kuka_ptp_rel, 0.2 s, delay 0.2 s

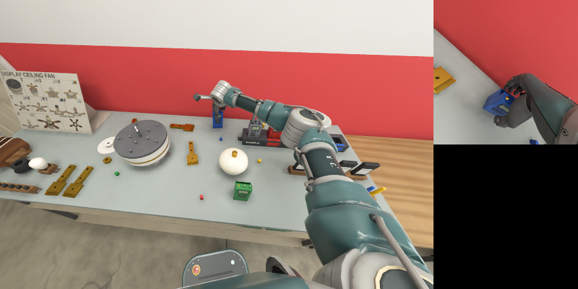R joints 78 25 -84 63 51 -61 53, 743 -114 877, 0 0 -100, 99 -11 0, 66, tips 15 6 125, 21 87 126, 4 88 125, -13 88 121, -27 86 110. Torso joints 663. Base. Head -9 50. Camera 131 -15 1379, 63 -10 -77, -16 -99 0

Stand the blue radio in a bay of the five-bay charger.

GRIP(57.2)
SET_thumb({thumb_x -0.1, thumb_y 5.3, thumb_z 0.0})
SET_index({index_x 0.3, index_y -2.6, index_z 0.0})
SET_middle({middle_x 0.0, middle_y -5.0, middle_z 0.0})
SET_ring({ring_x 0.0, ring_y -5.8, ring_z 0.0})
SET_little({little_x 0.4, little_y -3.8, little_z 0.2})
